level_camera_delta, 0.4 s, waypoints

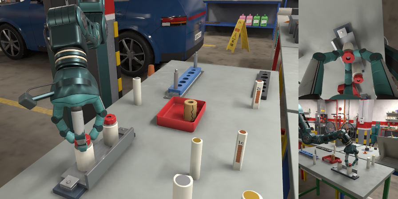R -150 298 448, 0 100 0, -25 0 97, 32, tips 0 -24 152, 21 12 152, -21 12 152. Base. Camera 1246, -1 42 91, 100 2 0

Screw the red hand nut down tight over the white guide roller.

R499500500501428500515t500492500i506503500m494503500
